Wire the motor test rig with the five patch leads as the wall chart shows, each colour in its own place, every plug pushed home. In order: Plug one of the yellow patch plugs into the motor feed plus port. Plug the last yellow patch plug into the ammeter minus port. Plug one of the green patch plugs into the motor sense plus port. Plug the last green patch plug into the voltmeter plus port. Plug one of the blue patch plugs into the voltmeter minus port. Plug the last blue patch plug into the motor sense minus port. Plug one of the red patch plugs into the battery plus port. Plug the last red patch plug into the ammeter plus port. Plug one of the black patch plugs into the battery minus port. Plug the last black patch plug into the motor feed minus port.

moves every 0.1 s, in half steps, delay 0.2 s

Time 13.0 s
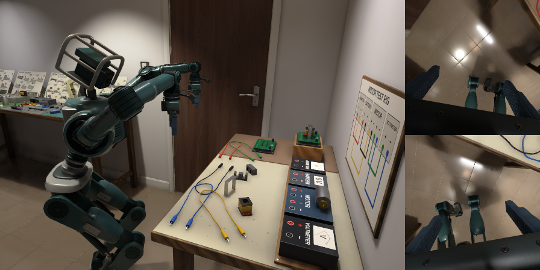C519 R470582504499600500520500402110e444539434 L490578616501600500519500402110e417537633

hold
R500496500 L500496500
R500488500e500488500 L500488500e500488500
R500476500e500474500 L500476500e500474500
R500464500e500464500 L500464500e500464500
R500456500e500460500 L500456500e500460498
R500450500e500458502 L500450500e500458498
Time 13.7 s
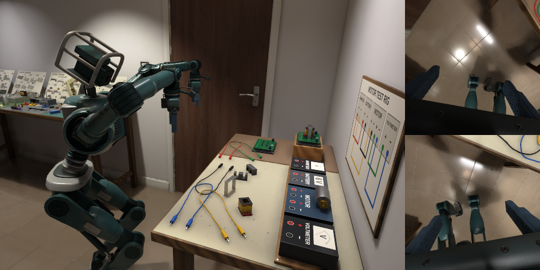C519 R470578504499600500520500402110e444536434 L490574616501600500519500402110e417534633

R500454500e500458500 L500454500e500458498
R500460500e500458500 L500460500e500460500
R500462500e500460500 L500462500e500460500
R500460500e500460500 L500460500e500460500
R500458500e500460500 L500458500e500460500
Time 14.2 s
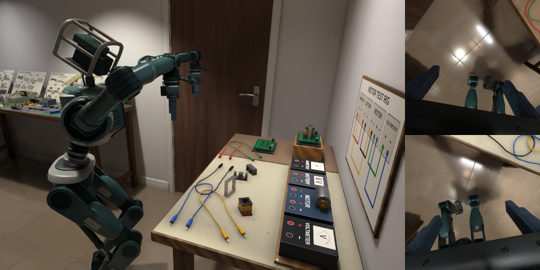C519 R470565504499600500520500402110e444525434 L490562616501600500519500402110e418523633

R500462500e500460500 L500462500e500460500
R500462500e500460500 L500462500e500460500
R500462500e500460500 L500460500e500460500
R500460500e500460500 L500460500e500460500
R500460500e500460500 L500460500e500460500
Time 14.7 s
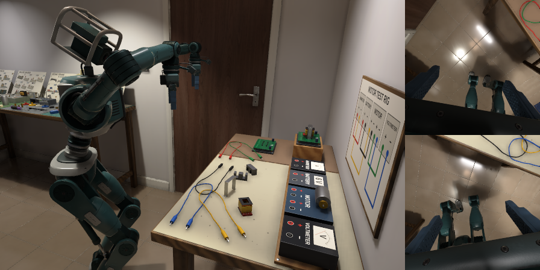C519 R470554504499600500520500402110e444514434 L490551616501600500519500402110e418512633

R500460500e500460500 L500460500e500460500
R500462500e500460500 L500460500e500460500
R500462500e500460500 L500460500e500460500
R500464500e502462498 L500466500e500462502
R500474500e502466498 L500476500e499466504
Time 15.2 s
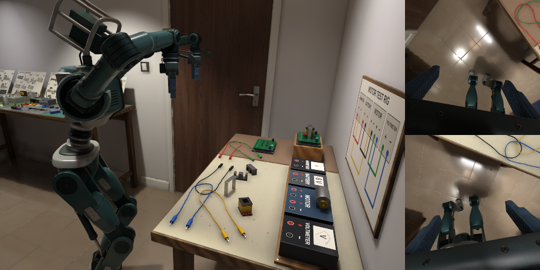C519 R470543504499600500520500402110e444502434 L490540616501600500519500402110e418500633

R500488500e500480498 L500488500e499480504
hold
hold
hold
hold
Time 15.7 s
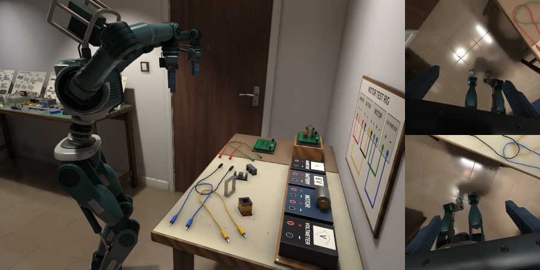C519 R470539504499600500520500402110e444496434 L490535616501600500519500402110e417494634

hold
B500499499
B502496497
B503493494
B505489490
B506486487
B508482484
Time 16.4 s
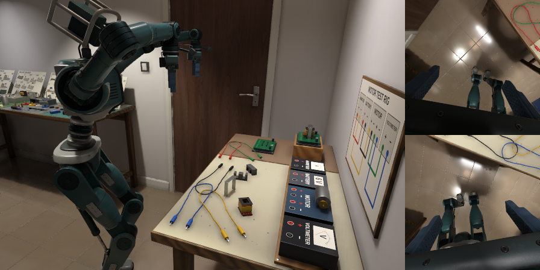C519 R471538502499600500519500402110e444496432 L491535613501600500519500402110e419494632

B509479481
B511476479
B512473476
B512470474
B513468472
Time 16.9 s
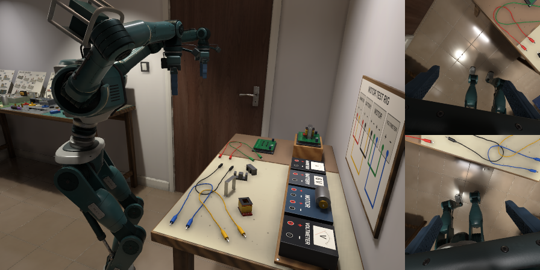C519 R475538486499600500513500401110e444496418 L503535596501600500512500401110e432494619

B514467470
B515465469
B516463468
B516462467
B516462466
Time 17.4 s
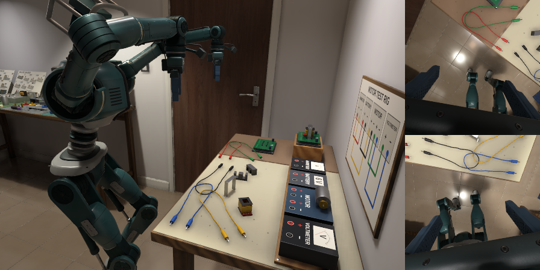C519 R480538458499600500502500400110e441496394 L520535564501600500501500400110e452494595

B516461465
B516461465
B516461466
B516462467
B515463467
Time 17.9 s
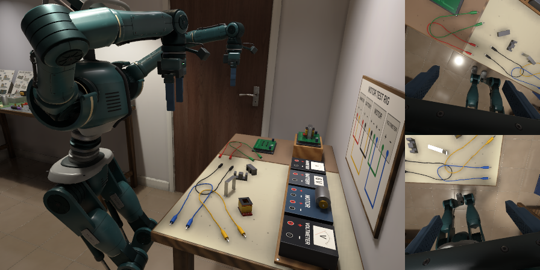C519 R482539425499600500489500401110e435496366 L535535525501600500488500401110e472494564

B515465468
B514466470
B513468472
B512471474
B512474476
